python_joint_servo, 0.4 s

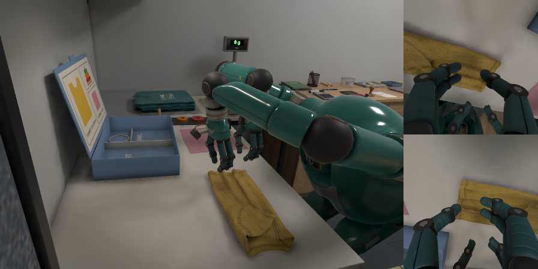R joints 145 50 -74 111 109 -94 -9, 436 -6 857, 10 1 -100, -22 97 -1, 33, tips 0 -26 146, 12 24 147, -12 24 147. L joints 143 48 -80 80 -66 101 -11, 540 41 858, -11 0 -99, 22 -97 -3, 33, tips 0 25 145, 12 -24 147, -12 -24 147. Torso joints 224. Base. Camera 777 671 1243, -25 -88 -40, -97 26 4
right.servo_j([2.532, 0.873, -1.296, 1.929, 1.899, -1.637, -0.161])
right.gripper.move(0.033)
right.move_thumb(0.000, -0.026, 0.146)
right.move_index(0.012, 0.024, 0.147)
right.move_middle(-0.012, 0.024, 0.147)
left.servo_j([2.488, 0.831, -1.396, 1.402, -1.154, 1.755, -0.194])
left.gripper.move(0.033)
left.move_thumb(0.000, 0.025, 0.145)
left.move_index(0.012, -0.024, 0.147)
left.move_middle(-0.012, -0.024, 0.147)
torso.move(0.224)
base.move(0.000, 0.000, 0.000)

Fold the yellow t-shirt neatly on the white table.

right.servo_j([2.545, 0.868, -1.339, 1.951, 1.880, -1.594, 0.060])
right.gripper.move(0.032)
right.move_thumb(0.000, -0.025, 0.145)
right.move_index(0.012, 0.025, 0.147)
left.servo_j([2.473, 0.717, -1.377, 1.329, -1.175, 1.749, -0.363])
left.move_thumb(0.000, 0.026, 0.145)
left.move_middle(-0.012, -0.025, 0.147)
